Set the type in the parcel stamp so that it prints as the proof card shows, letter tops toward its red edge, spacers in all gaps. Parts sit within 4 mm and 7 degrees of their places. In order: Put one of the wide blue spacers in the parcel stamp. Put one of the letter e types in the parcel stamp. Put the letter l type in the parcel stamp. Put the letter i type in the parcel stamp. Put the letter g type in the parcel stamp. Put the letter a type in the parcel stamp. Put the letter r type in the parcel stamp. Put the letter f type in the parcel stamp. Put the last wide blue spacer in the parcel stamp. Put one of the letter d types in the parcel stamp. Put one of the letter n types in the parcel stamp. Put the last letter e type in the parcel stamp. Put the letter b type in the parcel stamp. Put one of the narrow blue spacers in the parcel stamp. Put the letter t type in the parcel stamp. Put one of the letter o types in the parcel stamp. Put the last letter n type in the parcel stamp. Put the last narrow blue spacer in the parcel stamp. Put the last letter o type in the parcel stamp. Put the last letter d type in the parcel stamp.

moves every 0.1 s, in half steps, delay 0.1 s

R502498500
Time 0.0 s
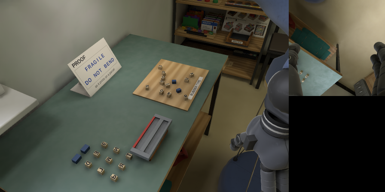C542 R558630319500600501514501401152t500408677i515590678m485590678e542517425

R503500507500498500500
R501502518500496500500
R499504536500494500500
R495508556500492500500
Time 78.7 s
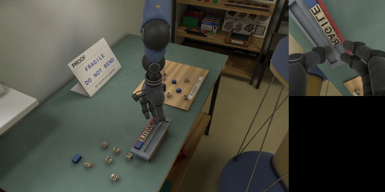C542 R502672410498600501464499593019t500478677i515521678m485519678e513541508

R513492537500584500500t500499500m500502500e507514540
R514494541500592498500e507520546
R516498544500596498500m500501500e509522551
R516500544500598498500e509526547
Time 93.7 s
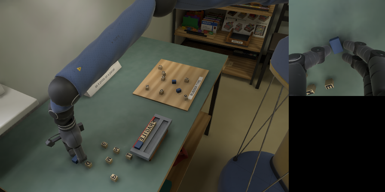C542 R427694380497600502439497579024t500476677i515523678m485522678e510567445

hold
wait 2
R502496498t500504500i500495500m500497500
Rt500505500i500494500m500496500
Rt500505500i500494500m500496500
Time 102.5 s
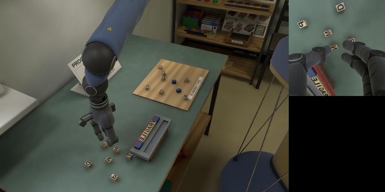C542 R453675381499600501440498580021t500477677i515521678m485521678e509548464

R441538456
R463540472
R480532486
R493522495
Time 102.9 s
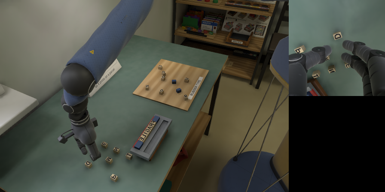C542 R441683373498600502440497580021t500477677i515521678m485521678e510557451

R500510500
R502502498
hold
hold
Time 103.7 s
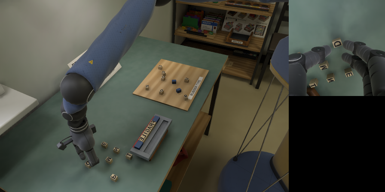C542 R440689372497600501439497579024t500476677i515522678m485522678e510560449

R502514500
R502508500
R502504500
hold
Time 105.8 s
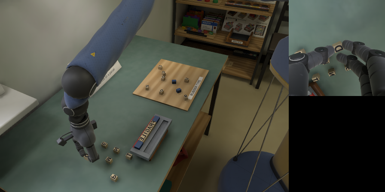C542 R443678372494600503439494579009t500484676i515520679m485510675e510551453

R586450508505502507500
R602466509505502507500
R608480510505502507500
R612490509505502507500
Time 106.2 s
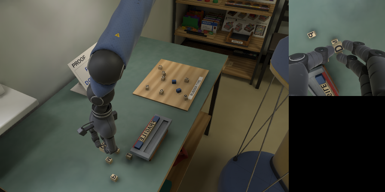C542 R463670375487599506441487580009t500484676i515520679m485509675e510541463

R614498510507502507500
R610500509507502507500
R604500508505502505500e503488494
R590502509504502503500e503490493
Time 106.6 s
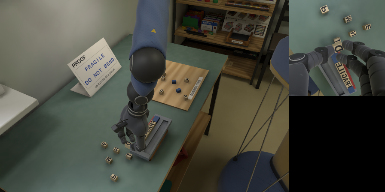C542 R486670377480598510443481580009t500484676i515520679m485509675e511537465

R574508508504502503500
R552514506
R528514501502500500500
R515512499
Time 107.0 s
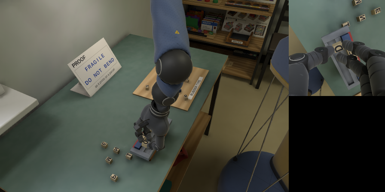C542 R496672378479597511444479580009t500484676i515520679m485509675e512536464

hold
hold
hold
R503506496498502498500
R501516494494504497500i500485495
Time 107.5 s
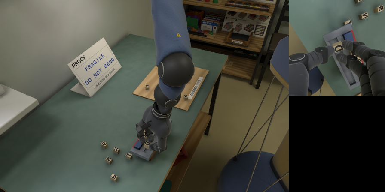C542 R497674378479597511444479580009t500484676i515520679m485509675e511538463

R501518494
R501512494
R505510497
R505508497
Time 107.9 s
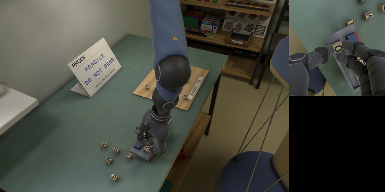C542 R497677377481598509445481582009t500483676i515520679m485509675e511540464

R505506497
R505504497
R502502498499500496500
R500502498496500491500
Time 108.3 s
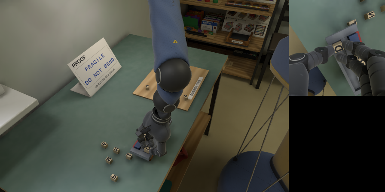C542 R498679377480598509445481582009t500484676i515520679m485509675e510542463

R498500500494500489500
R498498500494500491500
hold
R502498498498500498500
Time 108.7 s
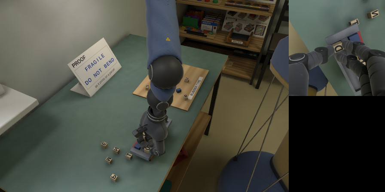C542 R497679377487599506444488582009t500484676i515520679m485509675e509544468

hold
hold
Rt500504499i500492497
Rt500501500i500499500
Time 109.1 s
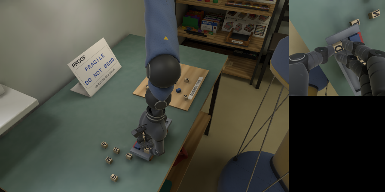C542 R497679377488599505444489582009t500484676i515520679m485509675e509544469

Rt500499500i500501500m500502500
Rt500497500i500502500m500503500
Rm500503500
hold
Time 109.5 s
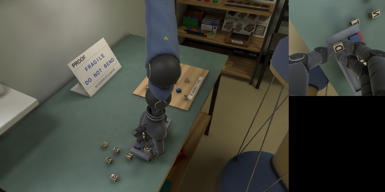C542 R497679377488599505444489582012t500482676i515522679m485511675e509544469

Ri500501500
hold
R502494498
R502490498
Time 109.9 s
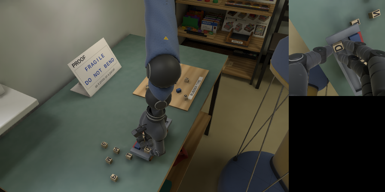C542 R497679377488599505444489582015t500480676i515523679m485513675e509544469

R502480498t500499500i500499500m500504501
R502468498i500498499m500506502
R494464501502500498500t500498500m500506502
R478470506503498496500
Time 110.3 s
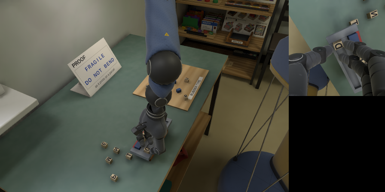C542 R497676377488599505444489582017t500479676i515522679m485516676e510542470

R459482514503496494500i500499500m500503501
R436490524505494493500
R421496530506492491500
R410496532506492489500
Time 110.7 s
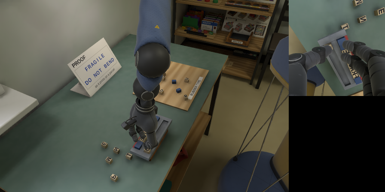C542 R489672381492599507441489580020t500478676i515521678m485520678e510539472

R412508532508492489500
R423530528508492491500
R448548518505494493500e495536462
R472556509505494495500
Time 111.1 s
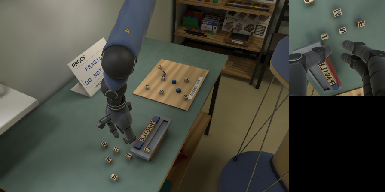C542 R469676388501599512435491576020t500478676i515521678m485520678e509544467

R491544502504496499500
R500530500
R502514500
hold
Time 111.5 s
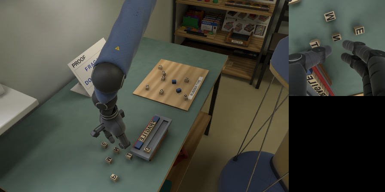C542 R467685389503599514434491574020t500478676i515521678m485520678e509548464

R502500498
R503498496500500500500
hold
hold
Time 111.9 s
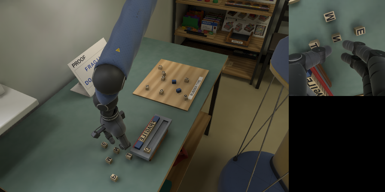C542 R467686389503599514434491574020t500478676i515521678m485520678e509549464

R498502498493504505500t500498500i500502500m500503500
R497508495484508507500
R496514497482508509500
R498518498484508507500
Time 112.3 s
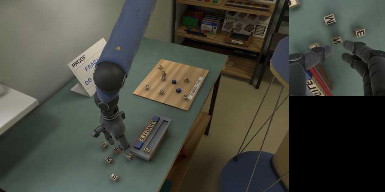C542 R466687388500600508437494577024t500476676i515522678m485523678e508551471

R500520498491504504500
R500520498495502503500
R503516496
R504510499
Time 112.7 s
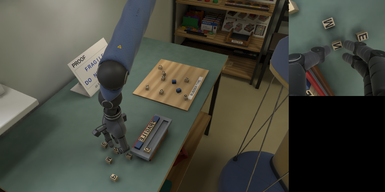C542 R465691388497600502439496579024t500476676i515523678m485523678e507554475

R502504500
R502500500
hold
hold
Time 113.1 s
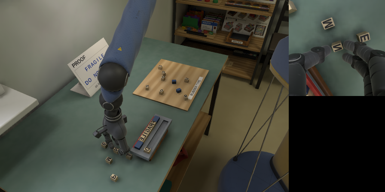C542 R465693388497600502439497579024t500476676i515523678m485523678e507555475

Rt500503500i500496500m500497500
Rt500504500i500495500m500496500
Rt500504500i500495500m500496500
Rt500504500i500495500m500496500
Rt500499500i500499499m500496500
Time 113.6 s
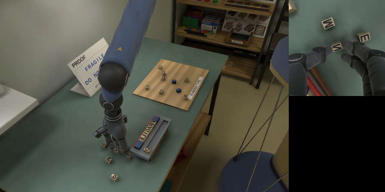C542 R465693388497600502439497579017t500479676i515519679m485519678e507555475

Rt500502499i500497499m500499500
Rt500506498i500494498m500498499
Rt500511496i500491497m500495498
Rt500511496i500490497m500494498
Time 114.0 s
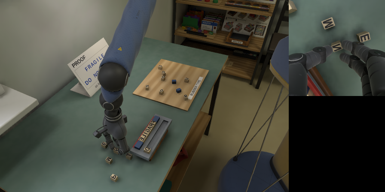C542 R465693388497600502439497579015t500480676i515518678m485517678e507555475

R502490498t500510496i500489496m500495498
R502482498i500488496m500497499
R502472498t500509497i500487496
R502462498
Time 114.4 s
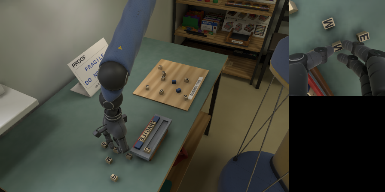C542 R465691388497600502439497579010t500483675i515519679m485511675e507554476

R502452498502500502500
R507444497503502505500
R517432495505502507500
R532424492506502509500
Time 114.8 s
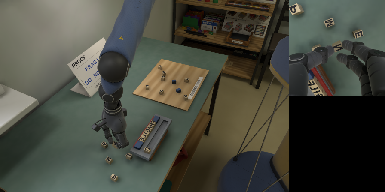C542 R466681388494600503440494579009t500483676i515519679m485510675e509545477

R566440486508502514500
R597468482508502514500i500486495m500499500
R612488481508502514500
R607496482508502512500e506482460
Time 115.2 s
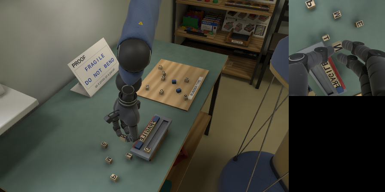C542 R481670385484598507442485580009t500483676i515519679m485510675e511537474

R589506484507502507500
R568510486505502505500
R542514492
R523512496
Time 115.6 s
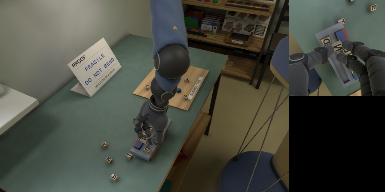C542 R498672382478597511444478580009t500483676i515519679m485509675e511536467

R511508498
hold
hold
hold
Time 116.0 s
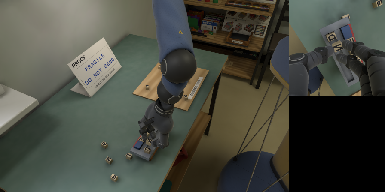C542 R500674382479597512444478580009t500483676i515519679m485509675e511537466

R502506498500502502500
R505514497497504504500
R505516497497502504500
R503512496
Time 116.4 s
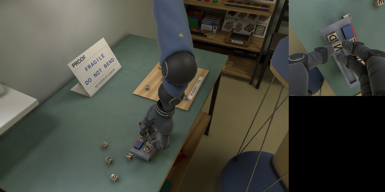C542 R500676382477597511446478581009t500483676i515519679m485509675e511539466

R505510495i500485494
R505508495
R505506497
R504506499
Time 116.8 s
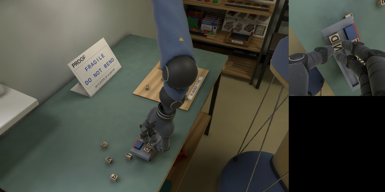C542 R500678381477597511445478581009t500483676i515519679m485509675e511540465

R500504498497500495500
R497500495494500491500
R496498497494500489500
R496498497494500489500
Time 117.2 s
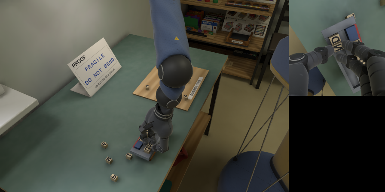C542 R500679381481598508445483581009t500483676i515519679m485509675e510541468

R498498498496500491500
hold
hold
hold
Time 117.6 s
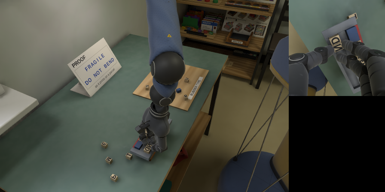C542 R499679381486599506444487582009t500483676i515519679m485509675e509543472

hold
Rt500504499i500492498
Rt500501500i500499500
Rt500499500i500501500m500502500
Rt500497499i500502499m500503500
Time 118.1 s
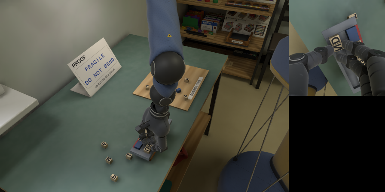C542 R499679381486599506444487582010t500482676i515521679m485509675e509543472

Rm500503500
hold
R502494498i500501500
R502490498t500500501i500499500m500504501
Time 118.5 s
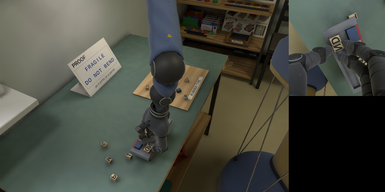C542 R499679381486599506444487582015t500480675i515522678m485512675e509543472

R502480498t500499501m500506502
R502468498m500506502
R498466500500508500500m500504502
R492474500500522500500m500503501
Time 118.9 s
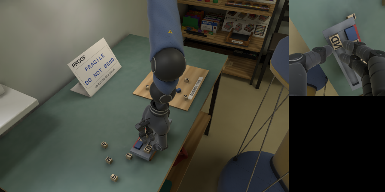C542 R499676381486599506444487582018t500479676i515521678m485517677e510541473

R483486503500540498500
R471490505500556498500e503492484
R460494505498570498500e505486476
R454494505498580498500e500502490
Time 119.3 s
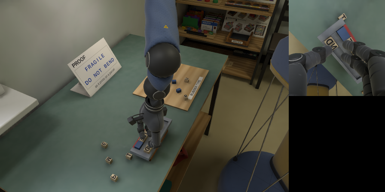C542 R495672382489599509468488594019t500479676i515521678m485520678e510539472

R451496509496586497500e500504492
R451498511496588499500e499506494
R451496509498590502500e495520503
R453500509498588500500e490540508
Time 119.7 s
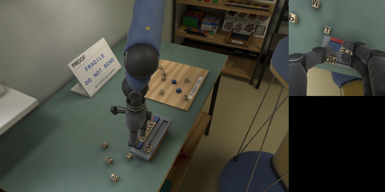C542 R485672384497599511529490595019t500479676i515521678m485520678e511538470

R449500511496588501500e495520505
R451502511496588501500e496516509
R451500509498588502500e493532513
R453504509498588502500e491544517
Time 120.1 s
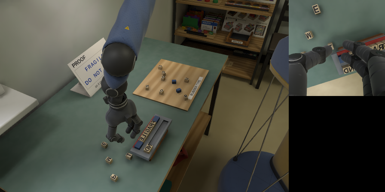C542 R473672387505600508586492551019t500479676i515521678m485520678e509545473

R451506511497588504500e496522511
R453506511497588504500e496522511
R453504509499588504500e495536517
R455510510499590506500e493546517
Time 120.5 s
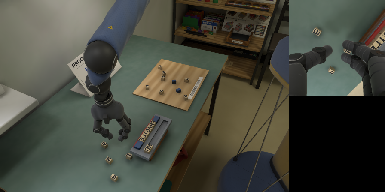C542 R462674389507600503599494488019t500479676i515521678m485520678e508550476

R457516510499584504500
R455518510499576504500
R462524509499564504500e497524493
R468528506499550504500e499512485
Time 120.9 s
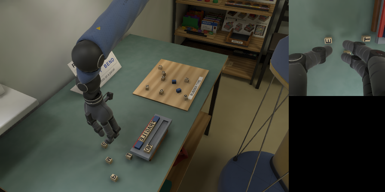C542 R452678391505600499575496434019t500479676i515521678m485520678e507558478

R477526502500530502500
R487526502500512502500
R494520501
R498512500
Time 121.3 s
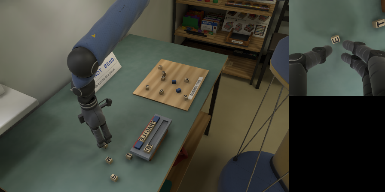C542 R448684392504600498561496421019t500479676i515521678m485520678e507561477

R502504498
R504500499
hold
hold
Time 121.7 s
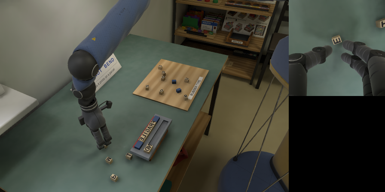C542 R448686392503600498561497421019t500479676i515521678m485520678e507561477

R507510503t500497501i500502500m500503501
R513524507m500503501
R511528504m500502500
R506522499t500499500
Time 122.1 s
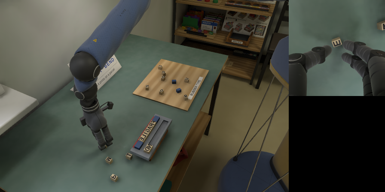C542 R449689393503600498561497421024t500477677i515522678m485522679e506564478

R502516498
R502510498
hold
hold
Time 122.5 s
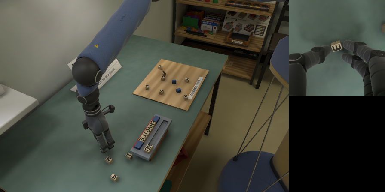C542 R449693393503600498561497421024t500476677i515523678m485523678e506566478

R502498500
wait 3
Rt500506500i500494500m500495500
hold
Rt500506500i500494500m500495500
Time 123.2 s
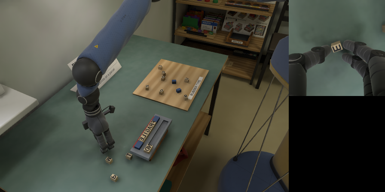C542 R449693393503600498561497421022t500477677i515522678m485522678e506566478

Rt500501499i500498499m500500499
Rt500505498i500495498m500498499
Rt500509496i500492497m500495498
Rt500512495i500490496m500493497
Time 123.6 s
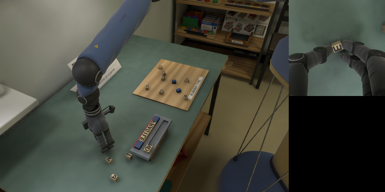C542 R449693393503600498561497421016t500481677i515519678m485518677e506566478

Rm500494498
R502492498i500488496m500496499
R502486498t500508497
R502476498
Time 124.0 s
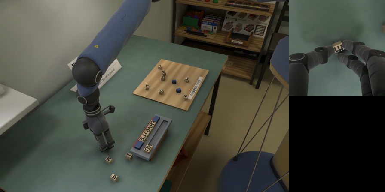C542 R449693393503600498561497421009t500484675i515520679m485511675e506566478

R502466498
R502462498500492500500
R502466498500476498500
R502468498501460496500e503472476
